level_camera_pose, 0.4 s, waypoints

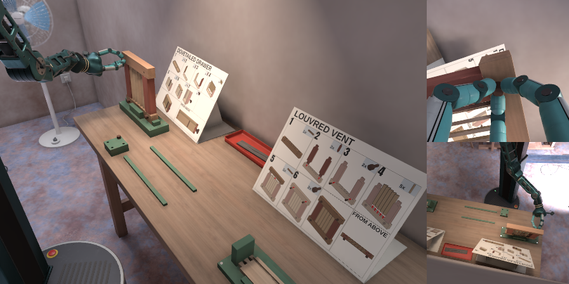R -400 482 1389, 81 4 58, 43 -71 -56, 9, tips 0 -12 151, 11 7 151, -11 6 152. Base. Camera 737, 0 55 84, 100 1 0
R400620597581504558543429444009t500500500i500500500m500500500 B500500500

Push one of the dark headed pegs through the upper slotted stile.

R402620599581504558543429444030t500528481i465481470m535480469
